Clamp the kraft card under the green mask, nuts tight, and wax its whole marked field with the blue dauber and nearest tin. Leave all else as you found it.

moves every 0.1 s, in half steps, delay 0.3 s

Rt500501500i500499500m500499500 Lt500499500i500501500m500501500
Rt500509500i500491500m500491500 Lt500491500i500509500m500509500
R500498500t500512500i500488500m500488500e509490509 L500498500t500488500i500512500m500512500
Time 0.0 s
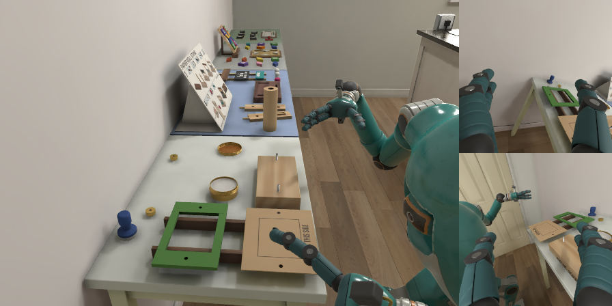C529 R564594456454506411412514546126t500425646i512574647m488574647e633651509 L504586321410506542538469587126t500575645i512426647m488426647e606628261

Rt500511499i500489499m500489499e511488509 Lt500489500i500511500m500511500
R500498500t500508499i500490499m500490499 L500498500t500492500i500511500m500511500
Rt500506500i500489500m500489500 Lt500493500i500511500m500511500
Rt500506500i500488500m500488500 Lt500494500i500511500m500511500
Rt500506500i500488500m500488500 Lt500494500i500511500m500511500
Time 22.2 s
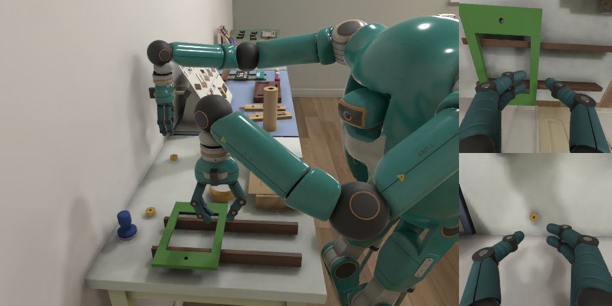C529 R446612495500600500498500400036t500473645i512526646m488526646e510565532 L487616394500600500599500490030t500524646i512477647m488477647e545586356

L499508502
L498520504e502498495
L498534505e502496490
L498540505500502500500e502494490
L498538504e504498491
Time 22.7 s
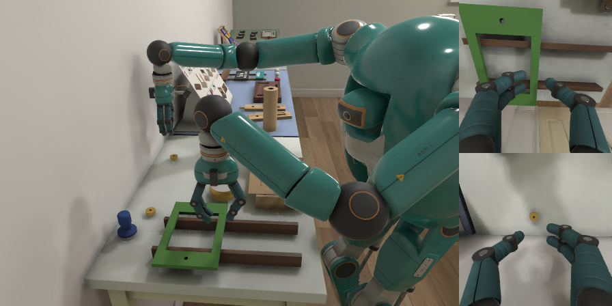C529 R446612495500600500498500400036t500473645i512526646m488526646e510564532 L487618394500600500599500490030t500524646i512477647m488477647e545587356

L499530502t500494500i500505500m500505500e503498493
L499524502i500506500e501498494
L500518500t500494500i500506500m500506500e501498494
L500510500t500494500i500506500m500506500e500498496
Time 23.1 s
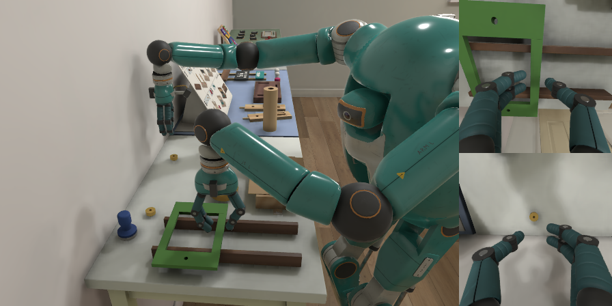C529 R446612495500600500498500400036t500473645i512526646m488526646e510564532 L486625395500600500599500489030t500524646i512477647m488477647e545586354

Lt500494500i500506500m500506500
Lt500499500i500503500m500506500
Lt500495498i500504498m500503499
Lt500489495i500508496m500507497
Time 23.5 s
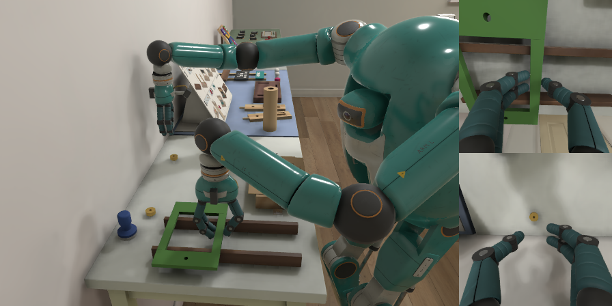C529 R446612495500600500498500400036t500473645i512526646m488526646e510565532 L486629395500600500599500489016t500517646i512484647m488484647e546585353

Lt500482492i500512495m500511495
Lt500482492i500513495m500512495
hold
L500498500m500512495
R500504500500496500500 L500488500i500513495
R500508500500490500500 L500474500e493478492
R500516500500480500500 L503456503e488454483
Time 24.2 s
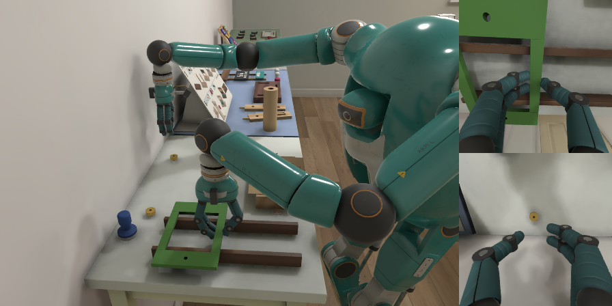C529 R446612495500600500498500400036t500473645i512526646m488526646e510565532 L486629395500600500599500489012t500515646i512485647m488485647e546585353

R500522500500472500500 L507442508e485440480
R499526502500466500500 L522444523e489444482
R501530503500464500500 L541460541e491452485
R499528502500464500500 L557480559e492456490
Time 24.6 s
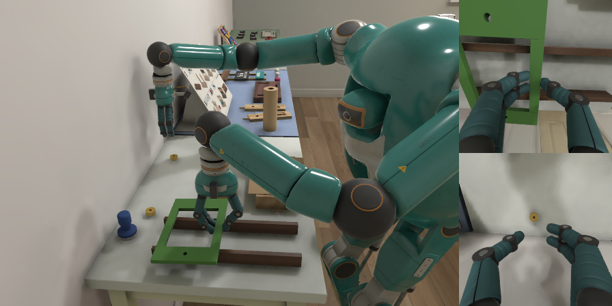C529 R446614495500600500508500400036t500473645i512526646m488526646e511565532 L486622396500600500599500489012t500515645i512485647m488485647e543577350

R499526502499464502500 L568492568502500501500e492470498
R499526502499466502500 L574500574e492494512
R499524502502470501500 L573500575e489504524
R500518500502478501500 L573500575500500500500e483492527
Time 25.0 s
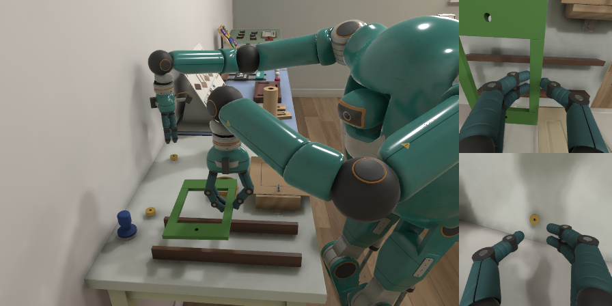C529 R446620495501600500534500406036t500473645i512526646m488526646e511568533 L496615406499600500599501489012t500515645i512485647m488485647e541568348

R500512500500486500500 L573498575499500502500e480490535
L573498575501500503500e478500543
R500500500500498500500 L571498575e478494549
R500500500 L570500572e475482555
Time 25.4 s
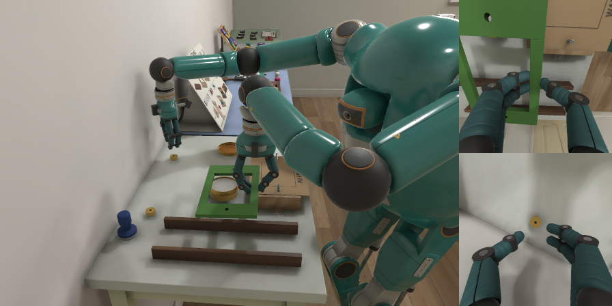C529 R446625495500600500552500415036t500473645i512526646m488526646e511569533 L512615422498600500599502489012t500515645i512485647m488485647e538567354

L569498571e477488560
L560502561500500500500e483504556
L547502550e488508550
L539504540
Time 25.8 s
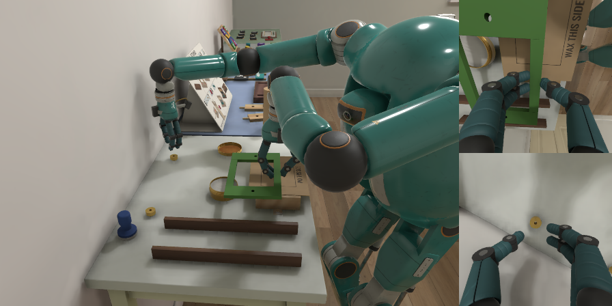C529 R446625495500600500554500416036t500473645i512526646m488526646e511569533 L527615438497600500599503489012t500515645i512485647m488485647e533565366

L534506536502500501500
L528504530
L520502523
L511502509
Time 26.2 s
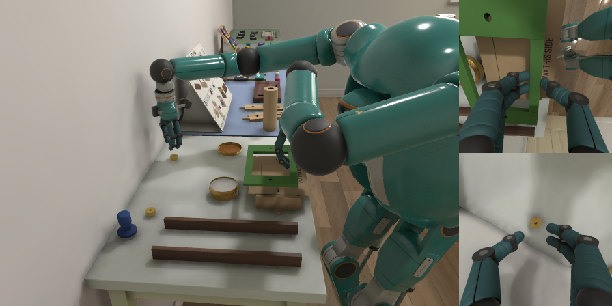C529 R446625495500600500554500416036t500473645i512526646m488526646e511569533 L538616448497600500599503489012t500515645i512485647m488485647e531567376

hold
L500500500t500484493m500513494
hold
hold
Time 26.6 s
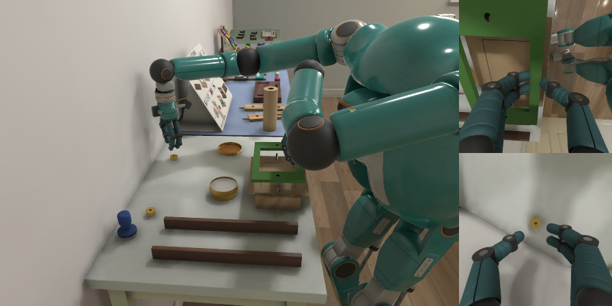C529 R446625495500600500554500416036t500473645i512526646m488526646e511569533 L541616452497600501599503489012t500515645i512485647m488485647e531568379

R502510501t500502500i500499500m500499500 L502510501498498499500
R502520501t500507498i500495499m500495499 L502520501
R504536502t500503500i500498500m500498500 L501524503
R503546503t500499500i500500501m500500501 L499524502
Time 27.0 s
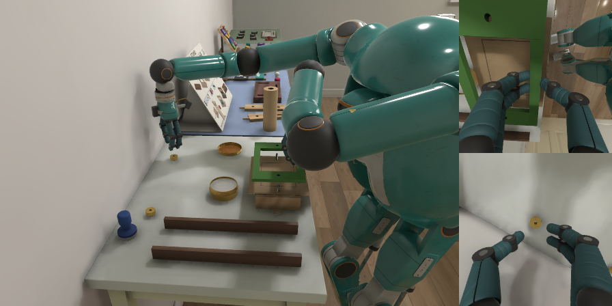C529 R446625495500600500554500416036t500473645i512526646m488526646e512569533 L541616452497600501599503489012t500515645i512485647m488485646e531568379

R504544502t500497501i500501501m500501501 L500524500499500497500
R502532501t500503500i500496500m500496500 L500520500
R500524500i500494500m500494500 L500516500502500496500
R500518500t500505500 L500514500
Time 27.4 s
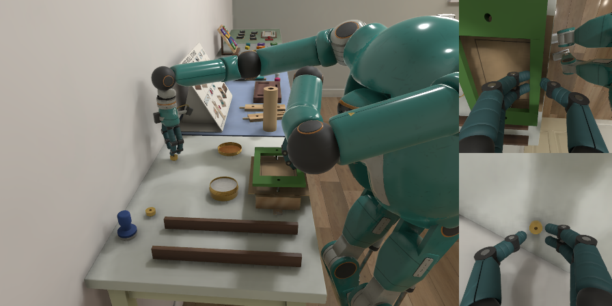C529 R447633496500600500554500416031t500476645i512524647m488524647e513573533 L541622452498600499599502490012t500515645i512485647m488485646e532571380

R500510500t500504500i500495500m500495500 L500508500
Rt500504501i500495500m500495500
Rt500501500i500498500m500498500
Rt500506498i500495498m500494498
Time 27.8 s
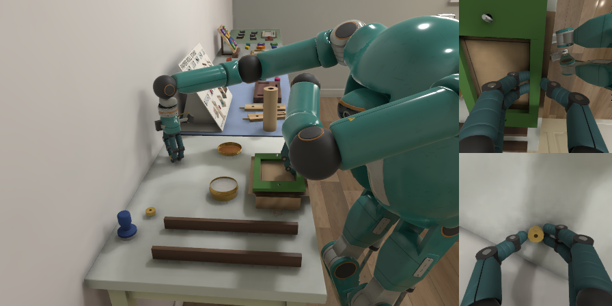C529 R447638496500600500554500416022t500480645i512519647m488519647e513575532 L541625452500600500600500490012t500515645i512485647m488485646e532573379

Rt500512495i500491496m500490496
Rt500514494i500489496m500489496 L500500500
Rt500515494i500488496m500488496
hold
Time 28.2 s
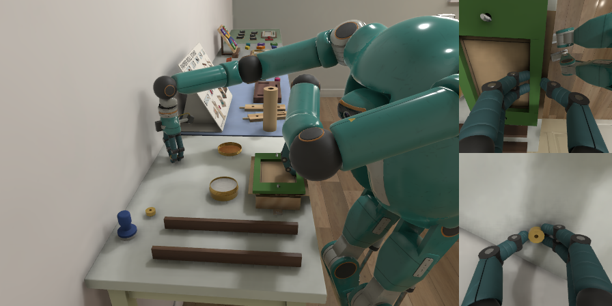C529 R447638496500600500554500416018t500482645i512516646m488517647e513575532 L541625452500600500600500490012t500515645i512485647m488485646e532573379

hold
R500492500 Lt500492497i500507498m500507498
R502480501 L500498500t500499500i500501500m500501500
R506460501 L500490500500498500500t500502500i500499500m500499500
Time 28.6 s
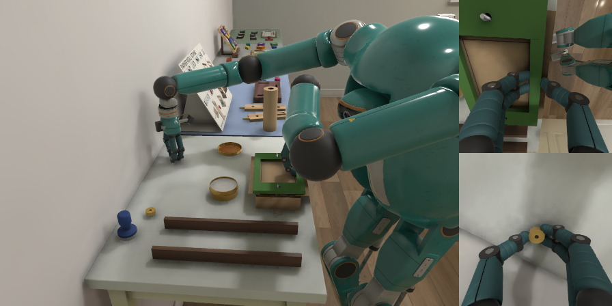C529 R447638496500600500554500416015t500483645i512515646m488516646e513575532 L541625452500600500600500490012t500515645i512485647m488485646e532573379

R516446503 L499478497500494500500t500503500i500497500m500497500
R536440508 L493462490500486500500t500503499i500496499m500497499
R556444512 L489452482500480500500t500508499i500493499m500492499
R562456513 L478462466498472499500t500509500i500492500m500492500e498468466
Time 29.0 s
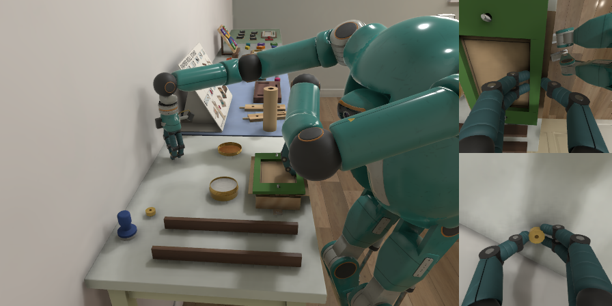C529 R448632496500600500554500416015t500483645i512515646m488516646e513572535 L541624452500600500600500491016t500517646i512483647m488483647e532572379

R557468511 L469480453498468499500e500456447
R541480508 L464492444501464498500e506466439
R524488505 L463496441500462500500
R510496502 L463498441500464500500
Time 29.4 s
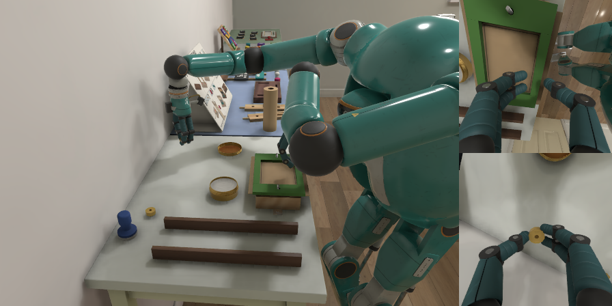C529 R460621499499600500554501416015t500483645i512515646m488516646e519570547 L538615447500600500600500508031t500525645i512476647m488476646e532565372

L461496440500464500500
R500500500 L461498440500464500500
L463500441498464499500
L463498441498464499500
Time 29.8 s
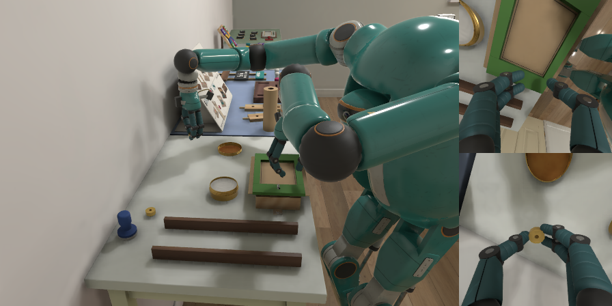C529 R464619500500600500554500416015t500483645i512515646m488516646e520569549 L530614434500600500594500535035t500527645i512474647m488475646e535563359

L463498441500464500500
L463498441500464500500
L463498441499464502500
L463498441497464501500
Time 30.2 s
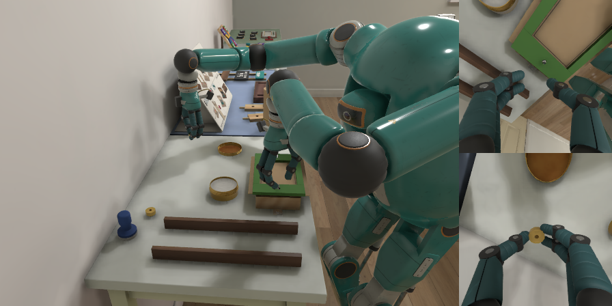C529 R464619500500600500554500416015t500483645i512515646m488516646e520569549 L522614421501600500581499559035t500527645i512474647m488474646e540562348

L463500441498464499500
L460498442500464500500
L460498442500464500500
L463498441500464500500
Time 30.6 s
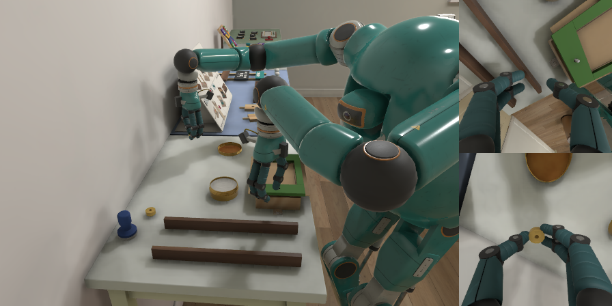C529 R464619500500600500554500416015t500483645i512515646m488516646e520569549 L514613409500600500562500578035t500527645i512474647m488474646e545561340

L463498441499464502500
L463498441497464501500
L463498441498464499500
L463498441500464500500
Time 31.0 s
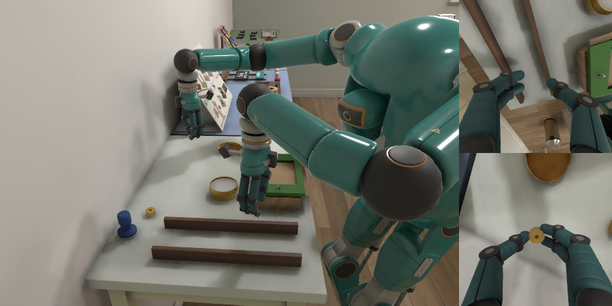C529 R464619500500600500554500416015t500483645i512515646m488516646e520569549 L506613396501600501539499592035t500527645i512474647m488474646e549560335

L463498441499462502500
L463498441499462502500e509488491
L463498441498464499500
L467498447498468499500
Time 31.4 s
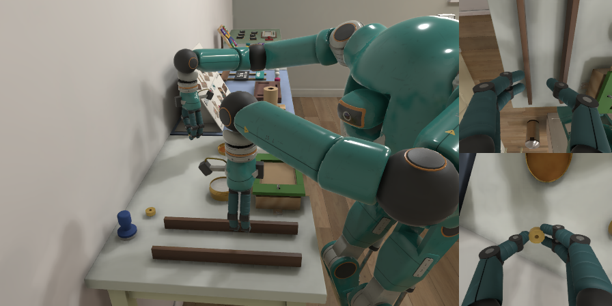C529 R464619500500600500554500416015t500483645i512515646m488516646e520569549 L498612383500600500513499599035t500527645i512474647m488474646e552559332

L472500456500474500500
L479498468499482502500
L487498481499488502500
L494500493
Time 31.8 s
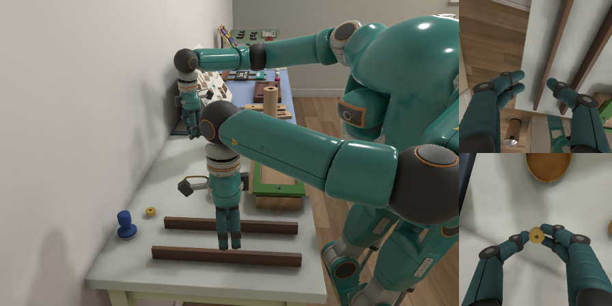C529 R464619500500600500554500416015t500483645i512515646m488516646e520569549 L490612372501600500487500599035t500527645i512474647m488474646e552558331

L499500497
hold
L500500500
B500500499
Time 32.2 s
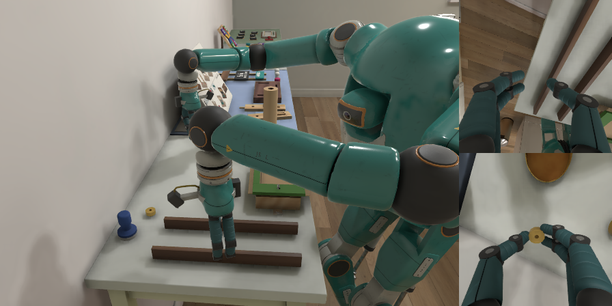C529 R464619500500600500554500416015t500483645i512515646m488516646e520569549 L488612368500600500480500598035t500527645i512474647m488474646e552558331

B501503492
B502507480
B504511465
B506515452
B507519441
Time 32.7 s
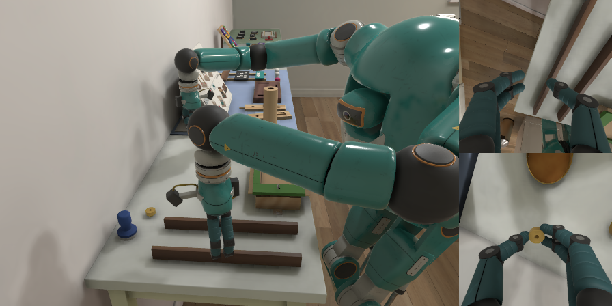C529 R465619502500600500551500414015t500483645i512515646m488516646e523569550 L486612370500600500482500598035t500527645i512474647m488474646e549558331

B508521433
B509523428
B510523426
B510523428
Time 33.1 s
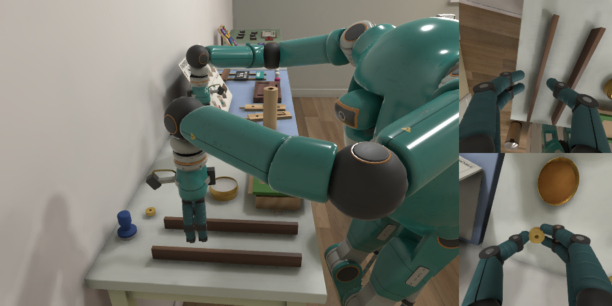C529 R475619518500600500536500407015t500483645i512515646m488516646e539569555 L473612384500600500499500600035t500527645i512474647m488474646e529558335

B509521432
B507519440
B506516449
B505512462
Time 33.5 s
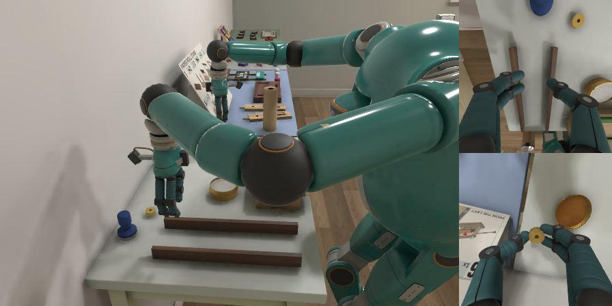C529 R490619534500600500516500401015t500483645i512515646m488516646e561569558 L459612404500600500520500598035t500527645i512474647m488474646e504558345

B503507476
B501503490
hold
hold
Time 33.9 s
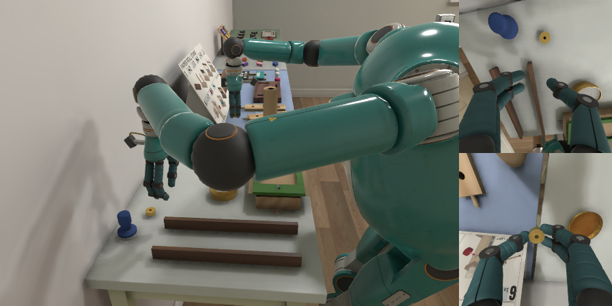C529 R500619542500600500504500400015t500483645i512515646m488516646e574569557 L454612417500600500532500595035t500527645i512474647m488474646e491558353

hold
hold
R503500493500492500500 L497504501500508500500
R508498482500482500500 L494506504500518500500
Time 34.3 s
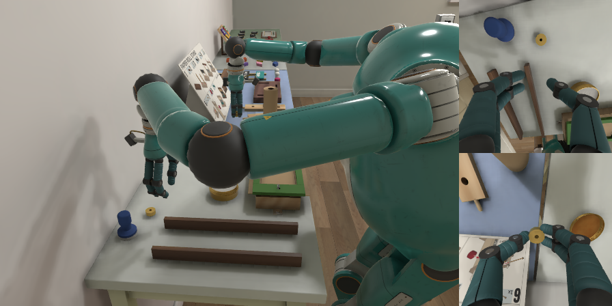C529 R501619543500600500503500400015t500483645i512515646m488516646e574569557 L454612417500600500532500595035t500527645i512474647m488474646e491558353

R515498467500468500500 L487514505500534500500
R522498453500452500500 L481518509500550500500
R529496436500436500500 L474526513500566500500
R536494422501422498500 L469530514500578500500
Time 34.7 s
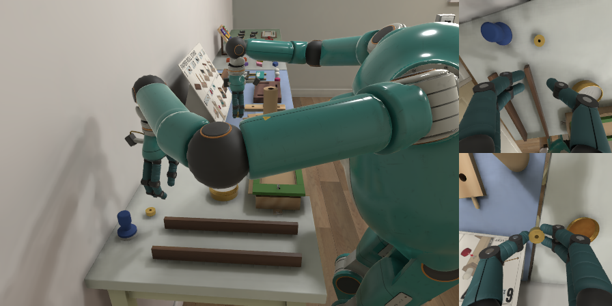C529 R502619539500600500516500401015t500483645i512515646m488516646e575569557 L453613418500600500545500589035t500527645i512474647m488474646e491558354

R540496413501414498500 L469534514501584498500
R540496408498410499500 L467534514501586498500
R540494408498410499500 L473528512502576501500
R541494411501410498500 L478522510502560501500
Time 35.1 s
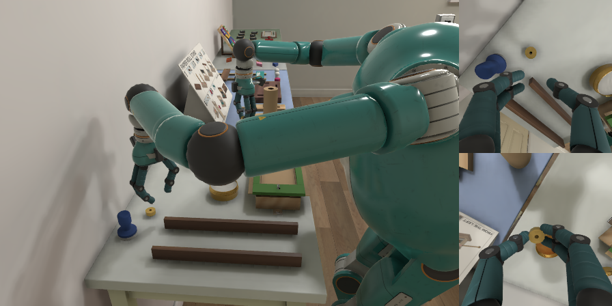C529 R510618523500600501565500424015t500483645i512515646m488516646e576570557 L446619421501600500585500553035t500527645i512474647m488474646e490561361

R541494411501410498500e473480492 L486516507500540500500e499498517
R539496410498410499500e468480488 L491510505500526500500
R539494410498410499500e463494481 L495502502
R540496408499410497500e453492474 L500502500500504500500
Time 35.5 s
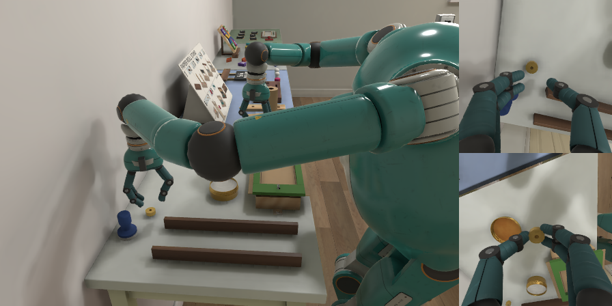C529 R519617504500600501598500482015t500483645i512515646m488516646e572569556 L442625423501600500599499511035t500527645i512474647m488474646e489563366

R538496412501412498500e447482471 L500500500
R536494416500418500500
R532496429498430499500
R526496444498444499500e461492469
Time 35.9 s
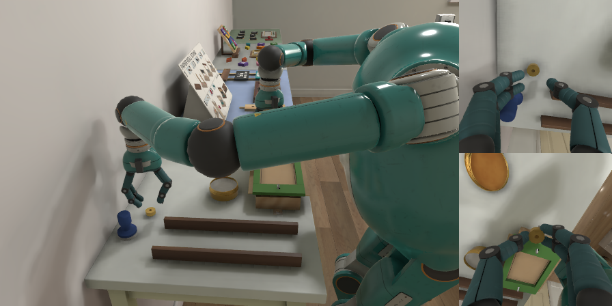C529 R528615484500600501588500547015t500483645i512515646m488516646e562566551 L441625423501600500600499505035t500527645i512474647m488474646e489562367

R517498462498462499500e472480480
R511498476500476500500e482480487
R505498489e492490494
Re498494499
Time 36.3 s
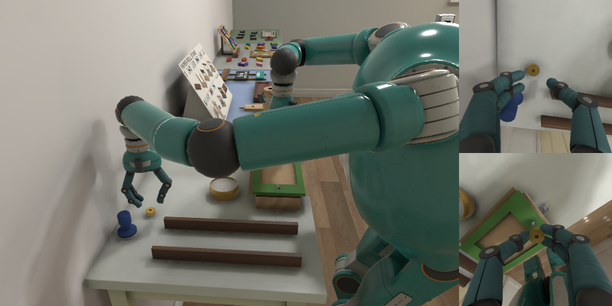C529 R533615472500600500560500580015t500483645i512515646m488516646e553564544 L441625423501600500600499505035t500527645i512474647m488474646e489562367

R500502500498500499500
hold
hold
hold
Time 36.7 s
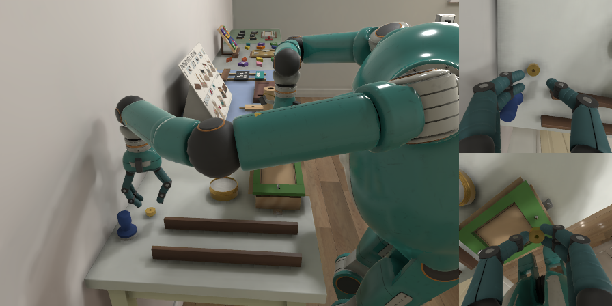C529 R534615470500600500556500583015t500483645i512515646m488516646e552563543 L441625423501600500600499505035t500527645i512474647m488474646e489562367

R496508505 L499508502t500498500i500502500m500502500
R490518508 L498516505t500494499i500505499m500504499
R486526511 L497528507t500498500i500502500m500501500
R483526512 L494534508t500501500i500499500
R490524508 L498532505i500498500
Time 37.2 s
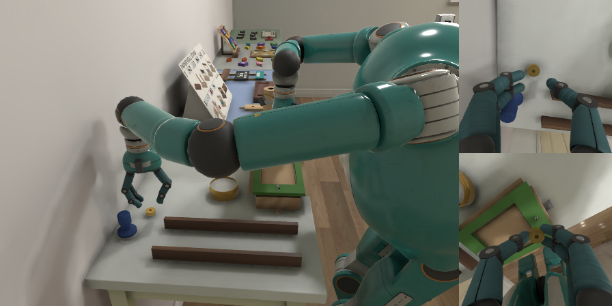C529 R533617471500600500556500583015t500483645i512515646m488516646e553564544 L441627424501600500600499505032t500525645i512476647m488476646e489563368

R494518504 L498524504t500496500i500504500m500503500
R498514499 L499518502m500504500
R501512498 L500516500i500505500m500504500
Lt500496500i500505500m500504500
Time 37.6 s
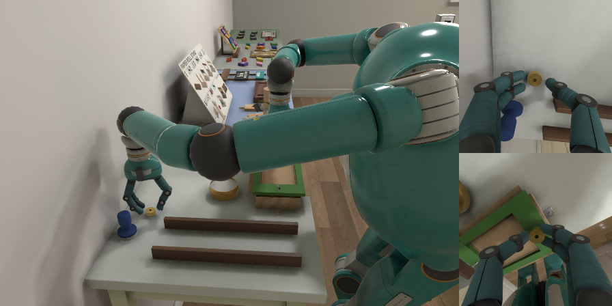C529 R531622473500600499556500583015t500483645i512515646m488516646e555566545 L440633425501600500600499505031t500524645i512477647m488477646e490566371

L500504500t500496500i500505500m500504500
Lm500504500
R500500500 Lt500497499i500502499m500502499
Lt500492497i500506498m500506498
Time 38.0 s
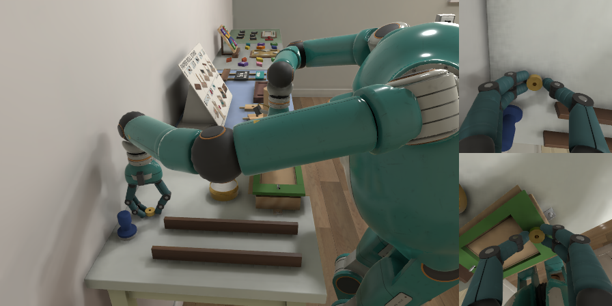C529 R531623473500600499556501583015t500483645i512515646m488516646e555567545 L440635425500600500600500505020t500519645i512483647m488481646e490567371

Lt500486494i500510496m500510496
Lt500486494i500510496m500511496
Lt500485494i500511496m500513496
hold
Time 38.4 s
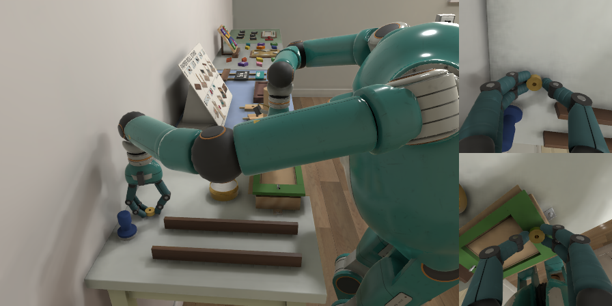C529 R531623473500600499556501583015t500483645i512515646m488516646e555567545 L440635425500600500600500505016t500517645i512484646m488482646e490567371

hold
L500486500
L503470499500498500500
L515448500502494501500
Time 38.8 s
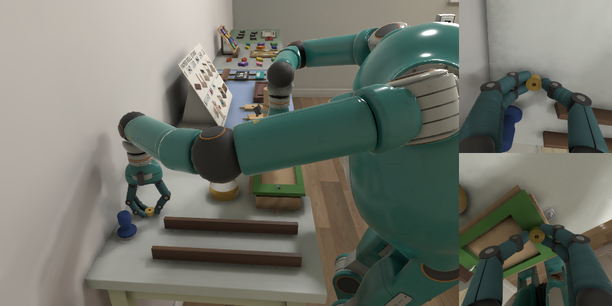C529 R531623473500600499556501583015t500483645i512515646m488516646e555567545 L440635425500600500600500505015t500516644i512485646m488483646e490567371

L532436502500490500500
L564446501500484500500
L591464502500480500500e505484445
L607480501500480500500e506490448
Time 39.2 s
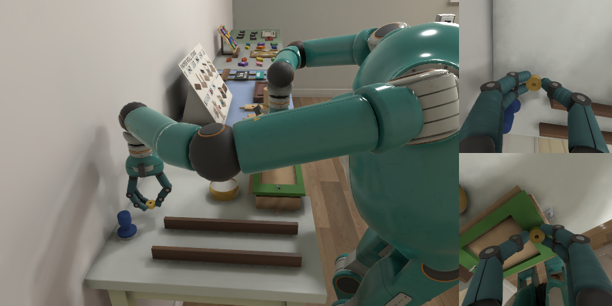C529 R531623473500600499556501583015t500483645i512516646m488516646e555567545 L443625425500600500600500509015t500516644i512485646m488482646e490563367

L611486502500480500500e507496457
L614492501499480497500e506504468
L613490503499480497500e506502477
L613488503501480498500
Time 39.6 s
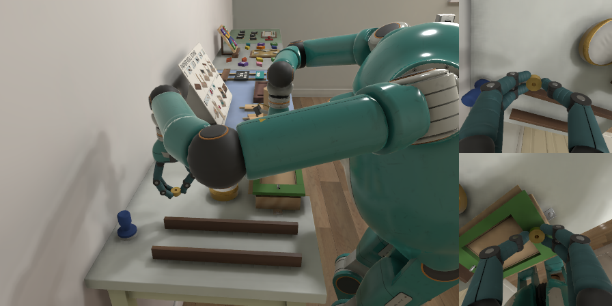C529 R531623473500600499556501583015t500483645i512516646m488516646e555567545 L465620425499600500597501524015t500516644i512485646m488482646e491561356

L613490503501480498500
L613492503501478498500
L613490503501478498500
L611488502498480499500
